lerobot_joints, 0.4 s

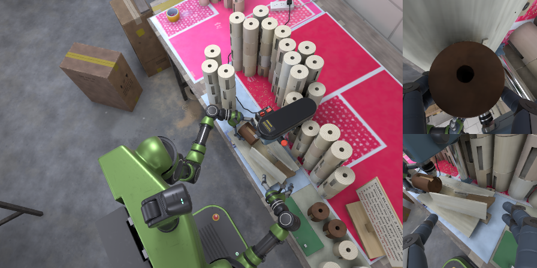R joints -11 -7 116 65 -85 56, 491 22 901, 57 55 -61, 60 -78 -15, 115, tips 0 -67 146, 12 65 147, -12 65 147. L joints 40 8 86 78 -76 138, 539 338 832, 29 -73 -62, 90 -1 44, 74, tips 0 45 145, 12 -48 146, -12 -45 146. Torso joints 582. Base. Camera 153 -191 2319, 10 41 -91, 86 -49 -13
{"right_j1.pos": -11.0, "right_j2.pos": -6.6, "right_j3.pos": 116.2, "right_j4.pos": 64.7, "right_j5.pos": -84.9, "right_j6.pos": 56.2, "right_grip.pos": 91, "right_thumb_x.pos": 0.0, "right_thumb_y.pos": -66.6, "right_thumb_z.pos": 145.6, "right_index_x.pos": 11.5, "right_index_y.pos": 65.0, "right_index_z.pos": 146.6, "right_middle_x.pos": -11.5, "right_middle_y.pos": 65.1, "right_middle_z.pos": 146.6, "left_j1.pos": 40.4, "left_j2.pos": 7.6, "left_j3.pos": 85.8, "left_j4.pos": 77.8, "left_j5.pos": -76.5, "left_j6.pos": 138.1, "left_grip.pos": 59, "left_thumb_x.pos": 0.0, "left_thumb_y.pos": 44.6, "left_thumb_z.pos": 144.6, "left_index_x.pos": 11.5, "left_index_y.pos": -48.3, "left_index_z.pos": 146.4, "left_middle_x.pos": -11.5, "left_middle_y.pos": -45.0, "left_middle_z.pos": 145.9, "t1.pos": 582.3, "forward.pos": 0.0, "left.pos": 0.0, "turn_left.pos": 0.0}

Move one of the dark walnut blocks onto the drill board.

{"right_j1.pos": -15.2, "right_j2.pos": 1.2, "right_j3.pos": 109.8, "right_j4.pos": 57.4, "right_j5.pos": -81.3, "right_j6.pos": 78.1, "right_grip.pos": 92, "right_thumb_x.pos": 0.0, "right_thumb_y.pos": -67.6, "right_thumb_z.pos": 145.4, "right_index_x.pos": 11.5, "right_index_y.pos": 65.9, "right_index_z.pos": 146.1, "right_middle_x.pos": -11.5, "right_middle_y.pos": 66.0, "right_middle_z.pos": 146.2, "left_j1.pos": 50.9, "left_j2.pos": 2.5, "left_j3.pos": 98.1, "left_j4.pos": 80.3, "left_j5.pos": -94.8, "left_j6.pos": 131.9, "left_grip.pos": 47, "left_thumb_x.pos": 0.0, "left_thumb_y.pos": 12.6, "left_thumb_z.pos": 138.4, "left_index_x.pos": 11.5, "left_index_y.pos": -18.9, "left_index_z.pos": 142.6, "left_middle_x.pos": -11.5, "left_middle_y.pos": -18.9, "left_middle_z.pos": 142.6, "t1.pos": 582.4, "forward.pos": 0.1, "left.pos": 0.0, "turn_left.pos": 0.0}
